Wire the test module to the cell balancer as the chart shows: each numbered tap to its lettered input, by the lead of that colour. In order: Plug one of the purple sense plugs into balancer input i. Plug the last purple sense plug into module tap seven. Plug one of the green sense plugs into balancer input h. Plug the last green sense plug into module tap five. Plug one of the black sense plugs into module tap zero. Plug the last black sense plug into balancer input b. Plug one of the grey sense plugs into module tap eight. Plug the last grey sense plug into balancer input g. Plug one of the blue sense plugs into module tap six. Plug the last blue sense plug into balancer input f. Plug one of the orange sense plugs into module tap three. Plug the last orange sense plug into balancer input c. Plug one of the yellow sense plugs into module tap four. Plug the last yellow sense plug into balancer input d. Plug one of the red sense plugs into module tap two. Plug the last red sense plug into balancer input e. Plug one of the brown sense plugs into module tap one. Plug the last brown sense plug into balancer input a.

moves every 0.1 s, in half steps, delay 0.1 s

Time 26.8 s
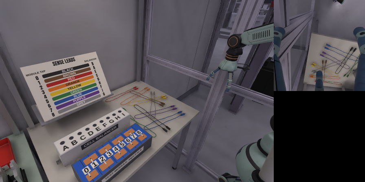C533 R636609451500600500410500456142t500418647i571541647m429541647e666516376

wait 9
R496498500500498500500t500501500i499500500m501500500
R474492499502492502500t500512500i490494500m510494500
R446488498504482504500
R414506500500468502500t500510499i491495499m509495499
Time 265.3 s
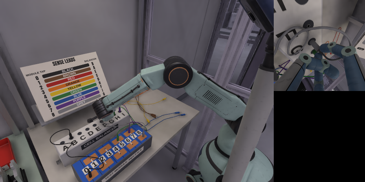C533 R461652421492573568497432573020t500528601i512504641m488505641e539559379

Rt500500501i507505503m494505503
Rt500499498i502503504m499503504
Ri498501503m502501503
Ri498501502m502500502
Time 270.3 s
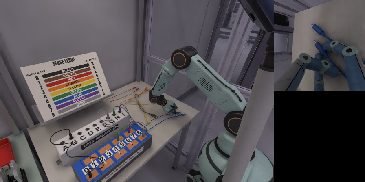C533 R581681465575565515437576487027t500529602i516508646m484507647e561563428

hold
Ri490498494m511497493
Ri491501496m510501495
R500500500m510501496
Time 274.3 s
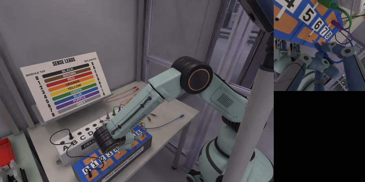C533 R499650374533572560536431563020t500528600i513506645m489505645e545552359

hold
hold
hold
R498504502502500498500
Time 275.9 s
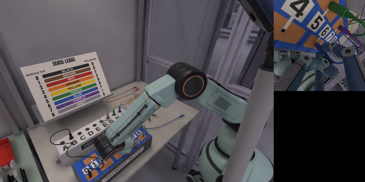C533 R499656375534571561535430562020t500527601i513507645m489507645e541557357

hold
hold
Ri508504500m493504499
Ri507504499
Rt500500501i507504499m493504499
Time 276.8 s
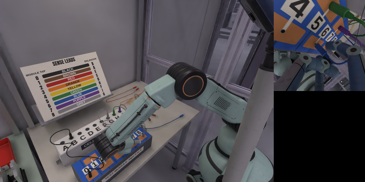C533 R499656375534571561535430562033t500528602i520511645m481511645e541557358

Ri498499501
Rm501499501
Rm501499500
hold
hold
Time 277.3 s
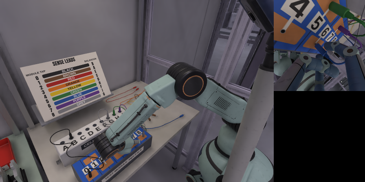C533 R499656375534571561535430562029t500529603i517510647m483510647e541557358

R500494500
R500486502
R502482502
R502484502
R500490502
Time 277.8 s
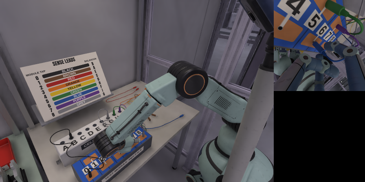C533 R499654375534571561535430562029t500529603i517510647m483510647e542555358

hold
R500500500
hold
Ri493496500m508496500
Ri485491492m515492492
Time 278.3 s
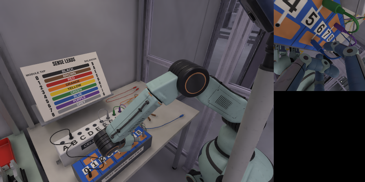C533 R499653375534571561535430562029t500529603i517510647m483510647e543555358

Ri485491492m515491492
Ri486492491m514491491
Ri485493491m515493491
Ri485495491
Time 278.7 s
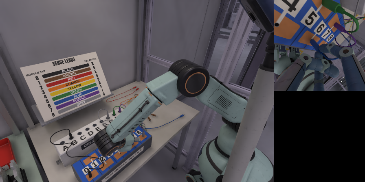C533 R499653376534571561535430562016t500529603i509503643m491503644e543555358

Rm515496491
hold
Rt500499498
Rt500499497
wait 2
R500508500
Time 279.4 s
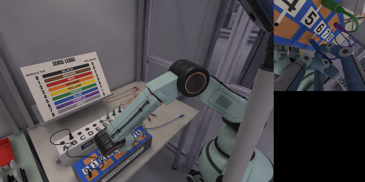C533 R499653376534571561535430562015t500528600i509503643m491502643e543555358

R500514502
R500520502
R500524500
R500522500t500501503
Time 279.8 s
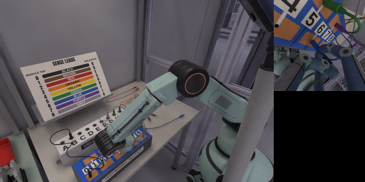C533 R499654376534571562535430562015t500528600i509504643m491504643e542555358

Rt500501502
R500504502t500500499
R500494502
R500494502
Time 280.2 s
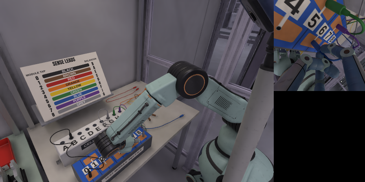C533 R499655376534571562535430562017t500528601i509505643m491505643e542556358

Ri485496492m515496492
hold
hold
Rt500500501i507504499m493504499
Rt500500502
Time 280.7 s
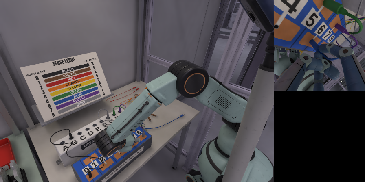C533 R499654376534571561535430562015t500528600i509502643m491502643e542555358

Rt500500503i507504499m493504499
Rt500500502i509505501m492505501
Rt500500498i504504503m496504503
Ri501502503m499503503
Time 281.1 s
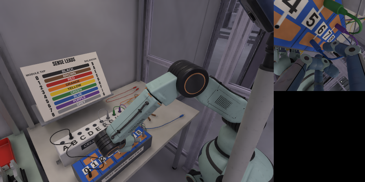C533 R499654376534571561535430562028t500528602i518508642m483507642e542555358

Ri497501503m502501503
Ri498500502m502500502
hold
Rt500500501
Ri499500500
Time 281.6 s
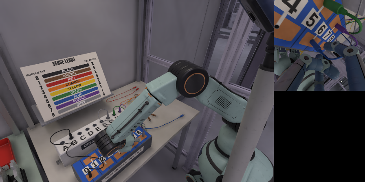C533 R499654376534571561535430562028t500528600i517509646m483509646e542555358

Rt500500502
R500496500t500500502
R502468498498496502500
R510440500494488502500
R537430522489472488500
R562440547487458473500
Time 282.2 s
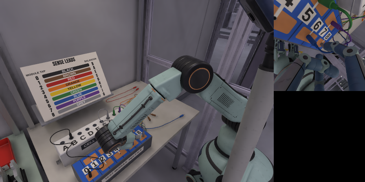C533 R500647376530573561533432565028t500528602i516509646m483509646e547549359

R569462561486452463500
R567484561488454456500
R561500557488456454500
R556506556488458456500
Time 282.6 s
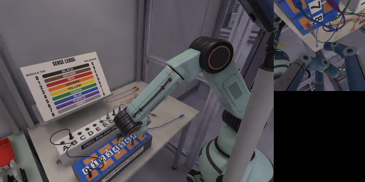C533 R514639387528572564492436576028t500528602i516509646m483509646e559537366

R554508552488460456500
R552510550486460457500
R550512548484460457500
R550514548484462457500
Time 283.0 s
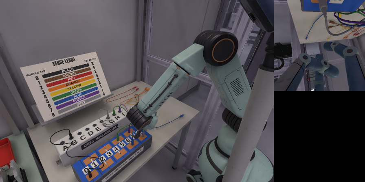C533 R526640399531569565449454573028t500528602i516509646m483509646e564533371

R548516548484462457500
R546516546482462457500
R546518546480464457500
R548518548480464455500
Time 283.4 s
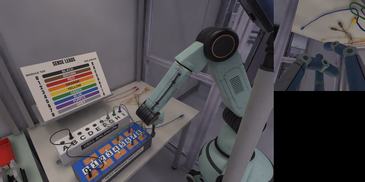C533 R537644409534567566419484557028t500528602i516509646m483509646e566532376

R548520548478464455500
R548522548476466455500
R548524548476468457500
R550526550474468457500
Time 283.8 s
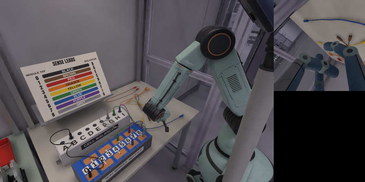C533 R548648420539566564408522533028t500528602i516509646m483509646e567532382

R552528554472470455500
R554530556470470455500
R555534558466472457500
R561540561464474458500
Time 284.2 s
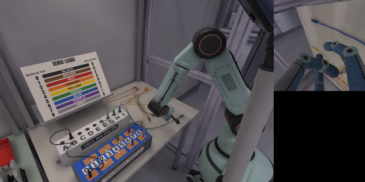C533 R560654431547565560417556504028t500528602i516509646m483509646e566534389

R565550565462476460500
R565558567460480462500
R554558556469488469500
R536550536481494481500
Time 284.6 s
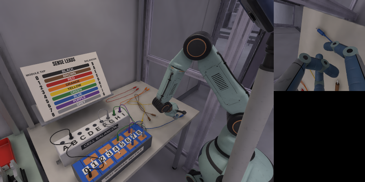C533 R574665445558565549440575471028t500528602i516509646m483509646e563542404

R519530517492498490500
R506510504
hold
hold
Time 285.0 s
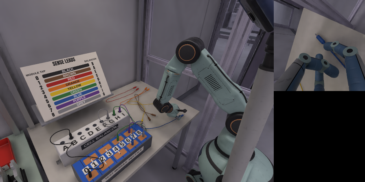C533 R580672450563564544448577463028t500528602i516509646m483509646e560548411

R506502508
R515506513
R523514517
R527520519500498500500
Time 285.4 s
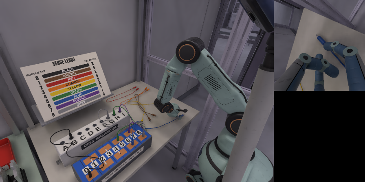C533 R581673451563564544448577463028t500528602i516509646m483509646e561549412

R525526519
R519530515500498500500
R512528509
R506522506
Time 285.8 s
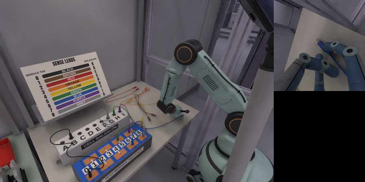C533 R586678455562564545448577462028t500528602i516509646m483509646e560553418

R504512502
hold
Ri501504502m500504501
Ri502506503m500506502
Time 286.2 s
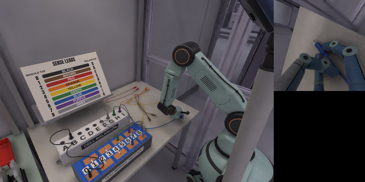C533 R587681456562564545448577462026t500528602i516507646m484508646e559555419

Ri491499500m509499500
Ri484494491m515494493
Ri485494491m513495493
Ri489497493m509498495
Ri491501496m509501496
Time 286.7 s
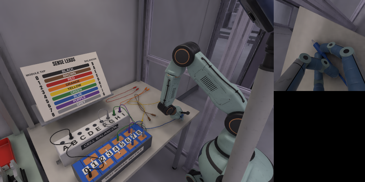C533 R587681456562564545448577462019t500528602i510503643m487504645e559555419

Rm510501496
Ri492502497
hold
hold
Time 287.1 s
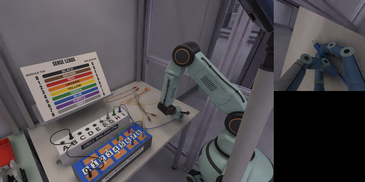C533 R587681456562564545448577462020t500528602i510505644m487506645e559555419

hold
R496468500502498506500
R492434500507498512500
R484406499515500517500
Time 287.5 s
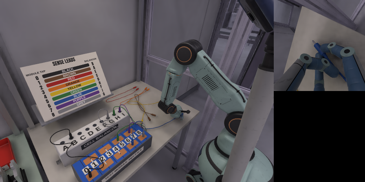C533 R586676456560565547446576463020t500528602i511505644m487507645e561553418

R470390497523504525500
R454386494529508533500
R441392489534512539500
R431400485534514543500
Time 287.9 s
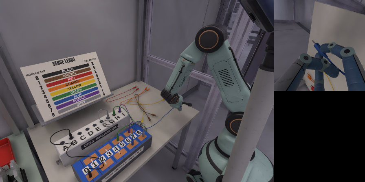C533 R578653455547567557430568479020t500528602i511505644m487507645e575533403

R421408483532516547500
R411416480528516549500
R407426476524518551500
R403434472522520551500
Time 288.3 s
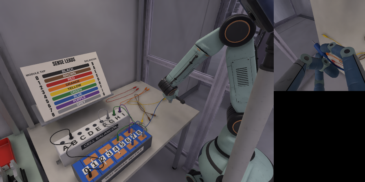C533 R560633451531567568409541502020t500528602i511505644m487507645e588523390

R399440468518522551500
R394448465514522551500
R392454461512524552500
R392464459508526550500
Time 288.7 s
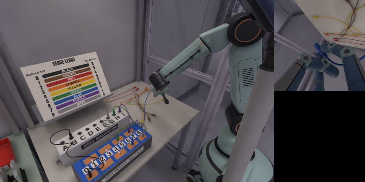C533 R537621444517566573402501521020t500528602i511505644m487507645e590521385

R390470459506528550500
R386478455504530550500
R386484453502530548500
R386492453502530548500
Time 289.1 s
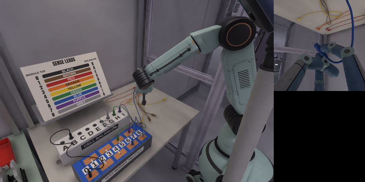C533 R512615434508567573416465542020t500528602i511505644m487507645e581524383

R388500453500532546500
R386510451498532544500
R386518453498532542500
R390530457498532540500
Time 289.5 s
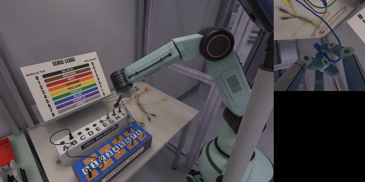C533 R487615424503569572445441559020t500528602i511505644m487507645e565532379

R392542459496532540500
R398556464496532536500
R405570472497532532500
R417592482497530528500
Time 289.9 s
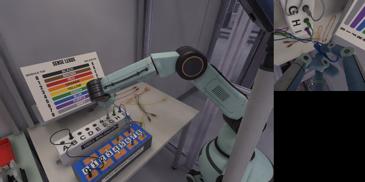C533 R464625415502572569480432571020t500528602i511505644m487507645e547548375

R437602489499526522500
R462594498499520514500
R484574501500512506500
R496542502
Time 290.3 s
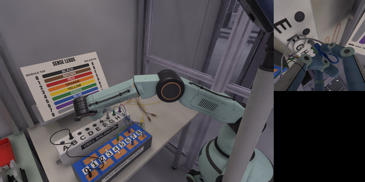C533 R452644413505573568503432573020t500528602i511505644m487507645e533571373

R498514502500500500500
R500502502
hold
hold
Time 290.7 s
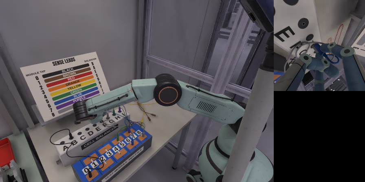C533 R452648413506573568504432573020t500528602i511505644m487507645e531575373

hold
R500504500500500502500
R500510500502502502500
R502512500502502502500
R500512498
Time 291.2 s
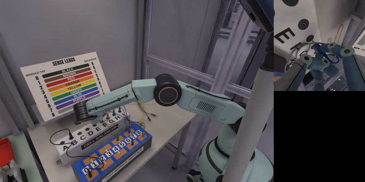C533 R452649413506573569505431572020t500528602i511505644m487507645e531575373

R500512500
R500514500
R500516500
R500516500
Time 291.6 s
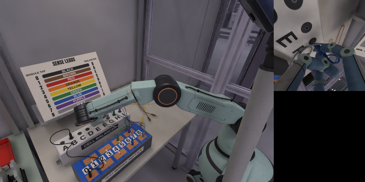C533 R452652413505572569506431572020t500528602i511505644m487507645e530576372

R500514500
R500510500
R500506500
hold
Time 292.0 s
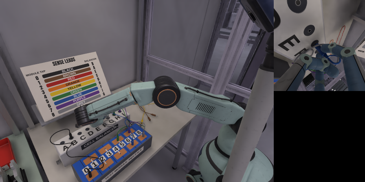C533 R452654413505572569506431572021t500528602i511506644m487508646e530578372

hold
R500504502t500500498i507504500m496502500
Ri507504499m493504500
Ri507504499m492504499
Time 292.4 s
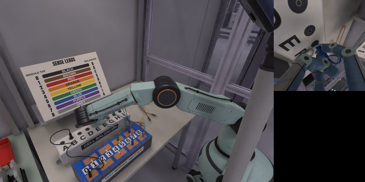C533 R452654413505572569506431572024t500528601i513508644m486509645e530578372

Ri506503500m495503500
Rt500500501i502501502m500499501
Rt500500502i499499503m503498502
Rm503497501
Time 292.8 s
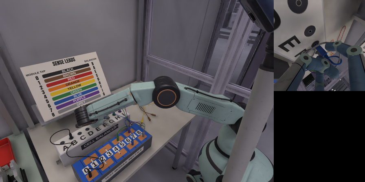C533 R452654413505572569506431572032t500528601i519511644m481512646e530578372

Ri498499502
Ri499499501
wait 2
R500492500
R500484500
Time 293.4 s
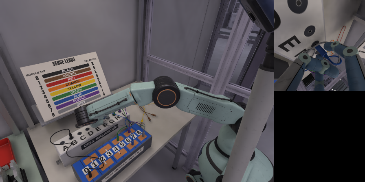C533 R452654413505572569506431572029t500528602i517510647m483510646e530578372

R502482500
R502484502
R500490502
hold
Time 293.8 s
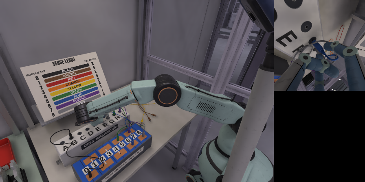C533 R452651413505572569506431572028t500528602i516510647m483510646e531576373

hold
hold
Ri488493495m511494496
Ri485492492m515492492
Ri486492491m514492491
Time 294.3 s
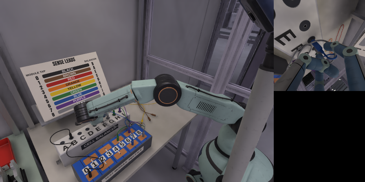C533 R452650413505572569506431572025t500528602i514508646m485509646e531576373

Ri486492490m514492490
Ri485494490m515494490
Rm516496490
Rt500500498i485497491
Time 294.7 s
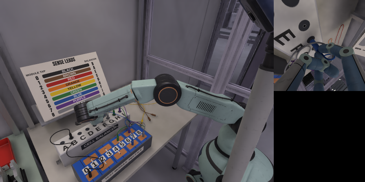C533 R452650413505572569506431572015t500528602i508502642m491502642e531576373

Rm515497491
Rt500500498
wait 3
R500506498
R500512500
R500520500
R500526502
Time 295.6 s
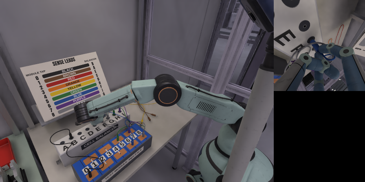C533 R452650413505572569506431572015t500528600i508503642m491503642e530576373

R500526502
Rt500500499
R500506500m515494491
R500496502
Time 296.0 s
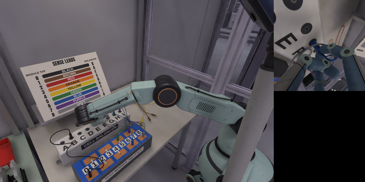C533 R452652413505572569506431572016t500528600i508505642m491505642e530577373

R500494502t500500501
Rm515496491
hold
hold
